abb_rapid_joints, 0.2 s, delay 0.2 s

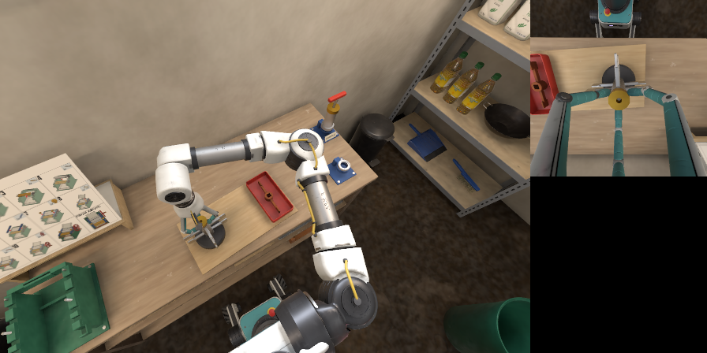R joints 103 22 -85 98 -83 97 -165, 467 35 181, 0 0 -100, 47 88 0, 38, tips 0 -25 200, 22 13 200, -22 12 200. Torso joints 265. Camera 133 -35 1000, 41 -23 -88, -48 -88 0
MoveAbsJ [103.1,21.7,-84.7,98.4,-82.7,96.7,-164.9], vmax, fine, tool0;
g_MoveTo 37.6;
Set_thumb [0.0,-24.7,199.8];
Set_index [22.0,13.4,200.2];
Set_middle [-22.0,12.3,199.8];
Set_torso [264.8];

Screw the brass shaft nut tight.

MoveAbsJ [103.0,21.7,-84.7,98.3,-82.7,96.8,-165.9], vmax, fine, tool0;
g_MoveTo 20.3;
Set_thumb [0.0,-10.6,194.6];
Set_index [1.8,0.9,192.6];
Set_middle [-1.8,1.4,192.6];
